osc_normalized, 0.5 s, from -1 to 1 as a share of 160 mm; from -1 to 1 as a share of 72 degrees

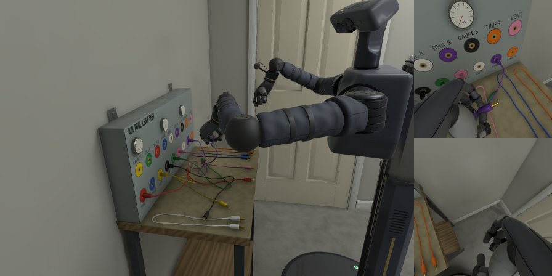R 466 -303 1050, -8 52 -85, 70 -58 -42, 11, tips 17 28 106, 17 66 108, 6 43 74, -10 40 66, -22 39 60. L 571 70 973, -10 -38 -92, -97 -15 17, 0, tips 17 -36 105, 19 -57 107, 7 -45 63, -10 -42 56, -22 -41 51. Base. Camera 170 988 1369, 40 -85 -35, -91 -41 -5

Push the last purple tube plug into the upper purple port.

[0.000, 0.000, 0.000, 0.000, 0.000, 0.000, 0.77, 0.000, 0.000, 0.000, 0.000, 0.000, 0.000, 0.000, 0.000, 0.000, 0.000, 0.000, 0.000, 0.000, 0.000, 0.000, 0.177, 0.101, 0.092, -0.059, 0.003, 0.533, 1.00, 0.000, 0.000, 0.000, 0.000, 0.000, 0.000, 0.000, 0.000, 0.000, 0.000, 0.000, 0.000, 0.000, 0.000, 0.000, 0.000, 0.000, 0.000]
